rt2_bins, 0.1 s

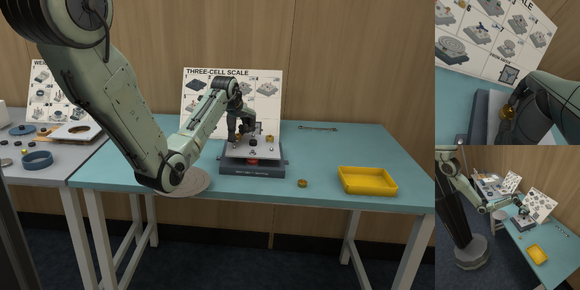R 632 321 923, 4 2 -100, 90 43 4, 19, tips 22 29 129, 23 82 131, 8 52 89, -14 48 79. Base. Camera 19 -536 1405, 47 77 -44, 86 -52 0

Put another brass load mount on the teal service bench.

0 128 128 128 128 128 128 223 128 128 128 128 126 128 128 128 128 128 128 128 128 128 128
